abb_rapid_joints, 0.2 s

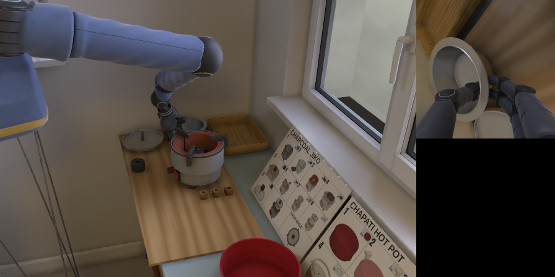R joints 75 8 -118 86 -37 -33 -51, 769 180 825, 41 24 -88, -76 -45 -47, 2, tips 0 -12 177, 15 12 178, -15 12 178. Torso joints 926. Camera -96 -1410 1847, 47 73 -50, 84 -54 1
MoveAbsJ [74.9,7.9,-118.1,86.1,-37.0,-32.8,-51.1], vmax, fine, tool0;
g_MoveTo 1.9;
Set_thumb [0.0,-12.1,176.5];
Set_index [15.2,12.4,178.3];
Set_middle [-15.2,12.1,178.0];
Set_torso [926.3];

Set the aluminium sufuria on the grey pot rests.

g_MoveTo 0.5;
Set_thumb [0.0,11.1,165.5];
Set_index [15.2,-5.1,170.5];
Set_middle [-15.2,-2.5,171.0];
